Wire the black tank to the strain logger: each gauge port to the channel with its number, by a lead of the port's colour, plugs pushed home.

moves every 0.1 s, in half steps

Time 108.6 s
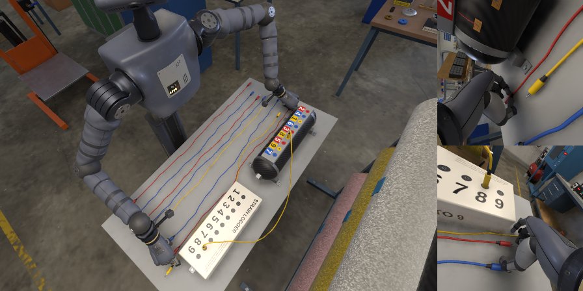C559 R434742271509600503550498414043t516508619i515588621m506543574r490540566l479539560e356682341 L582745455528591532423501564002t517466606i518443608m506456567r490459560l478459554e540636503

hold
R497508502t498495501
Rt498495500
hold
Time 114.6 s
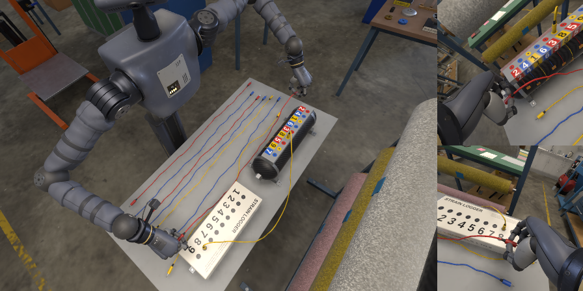C559 R450709281525593528573501432000t518535606i519556608m506545563r490542556l478542551e348657320 L576698438486599495434495575001t518466607i519444608m506455563r490457556l478459551e526620520

R538482520506498491500 L470434431480508528500m500500499l500499500
R539488522507498493500 L469438427481508525500t500492496i501508495r499499499
R540492523507496493500 L469444422481508525500i502508495
R541496525508496490500 L469450419479508526500t500493497i501506496
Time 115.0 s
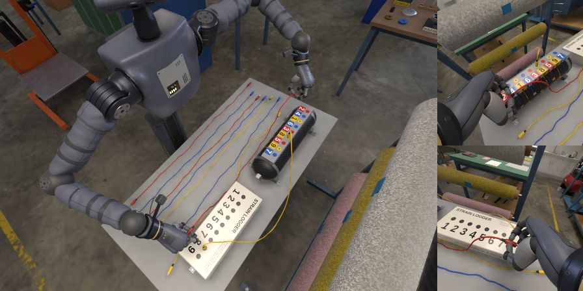C559 R458707286530589534575500433000t518535606i519556608m506545563r490543555l478542551e352660318 L569685421466592482440494580001t518466607i519444608m507455562r489457556l478458551e530621516

R542500527508496490500 L470458417479508526500
R542506527508496490500 L472466413478508527500
R542514527508496490500 L472478410478508527500e545510450
R541526525508498490500 L475492410478508527500e547512441
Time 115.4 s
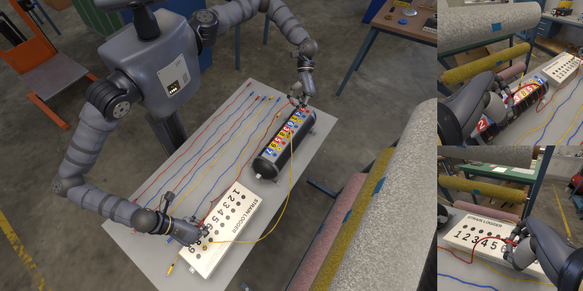C559 R468708292535585540577498436000t518535606i519556608m506545563r490543555l478542551e357666318 L562678401447580471447496585002t518466607i519444608m507455562r489457556l478458551e539623507

R537538523507498493500 L481510416478508527500
R534552521507498493500 L488538426479508526500t501492496i502508495
R526560516504498495500 L497556442481506522500t500494497i501507496
R515562511 L500564464490502514500t501492496i502508495
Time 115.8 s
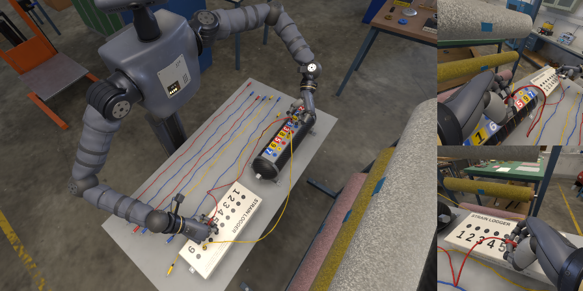C559 R475719296538582544577498437000t518535606i519556608m506545563r490543555l478542551e363675321 L559685387433565464452499588001t518466607i519444608m507455562r489457556l478458551e548631494

R508552504 L500558483496500505500t501491495i502509494
R502540503 L498544494t501489495i502510494
R499528503 L500528500t500492496i501508495
L501512502t500494497i501507496
